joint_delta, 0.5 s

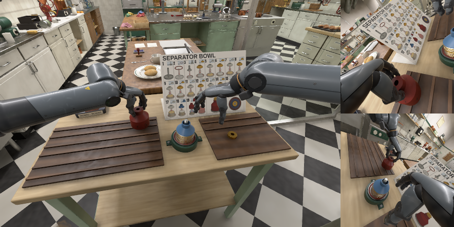R joints 100 79 -92 118 109 -41 3, 559 -111 147, -4 6 -100, 61 79 3, 84, tips 19 -2 124, 28 95 125, 6 100 125, -17 92 122. L joints 67 73 -66 111 70 -53 35, 630 174 94, 1 -1 -100, -90 43 -1, 38, tips 17 -23 124, 26 -78 125, 6 -77 125, -13 -40 67. Torso joints 580. Base. Head 3 40. Camera 135 5 495, 77 4 -64, 6 -100 0

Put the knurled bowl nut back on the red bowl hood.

R412525582340734341035501t500501499i500500500m500500500r500500500 L526510523499551473466481t504464485i498520495m500519493r500500495 B500500500 E499500
